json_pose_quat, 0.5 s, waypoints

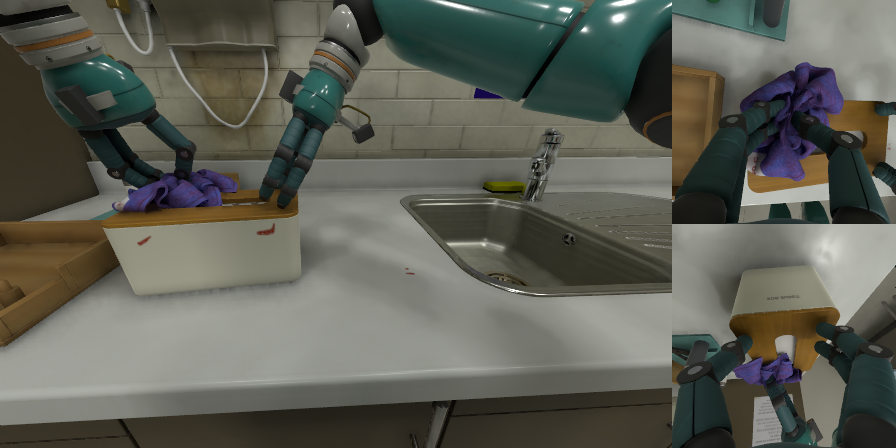R 524 28 990, -9 49 -87, -100 -6 7, 70, tips 0 -44 145, 12 43 147, -12 43 147. L 551 180 993, 40 -17 -90, 0 -98 19, 3, tips 0 14 145, 12 -5 147, -12 -7 146. Base. Head -7 24. Camera 198 -12 1072, 91 -11 -41, -12 -99 0
{"right": {"position": [0.524, 0.028, 0.990], "rotation": [0.153, -0.696, 0.669, 0.209], "gripper": 0.070, "thumb": [0.000, -0.044, 0.145], "index": [0.012, 0.043, 0.147], "middle": [-0.012, 0.043, 0.147]}, "left": {"position": [0.551, 0.180, 0.993], "rotation": [0.091, 0.975, 0.020, 0.203], "gripper": 0.003, "thumb": [0.000, 0.014, 0.145], "index": [0.012, -0.005, 0.147], "middle": [-0.012, -0.007, 0.146]}, "base": [0.000, 0.000, 0.000], "head": [-0.121, 0.419]}

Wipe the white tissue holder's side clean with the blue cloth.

{"right": {"position": [0.524, 0.028, 0.976], "rotation": [0.149, -0.696, 0.671, 0.207], "thumb": [0.000, -0.045, 0.146]}, "left": {"position": [0.554, 0.163, 0.987], "rotation": [0.092, 0.975, 0.022, 0.202], "gripper": 0.000, "thumb": [0.000, -0.020, 0.123], "index": [0.012, 0.022, 0.131], "middle": [-0.012, 0.019, 0.131]}, "base": [0.000, -0.001, 0.000]}
